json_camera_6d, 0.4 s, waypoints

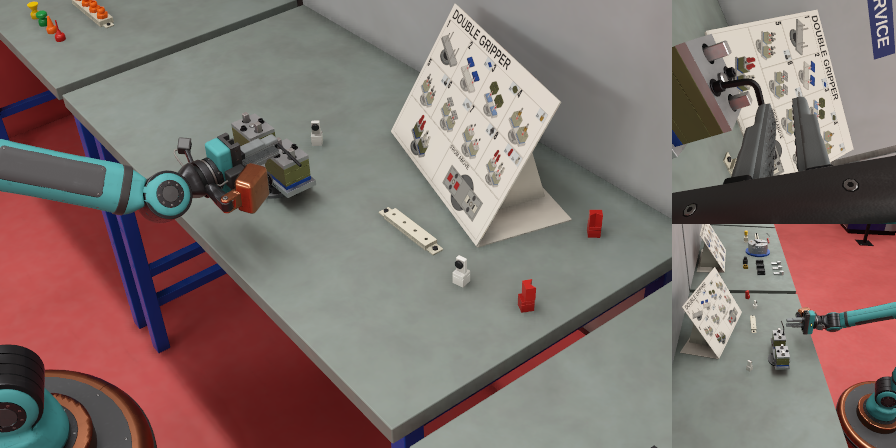R -120 -142 1762, 80 -43 42, -4 -74 -68, 15. Base. Camera 1119, -8 -78 -62
{"arm": {"position": [-0.120, -0.142, 1.762], "rotation": [-0.597, -0.524, 0.607, -0.041, -0.736, -0.676], "gripper": 0.015}, "base": [0.000, 0.000, 0.000]}

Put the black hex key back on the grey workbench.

{"arm": {"position": [-0.119, -0.128, 1.773], "rotation": [-0.584, -0.560, 0.587, -0.012, -0.718, -0.696], "gripper": 0.015}, "base": [0.000, 0.000, 0.000]}
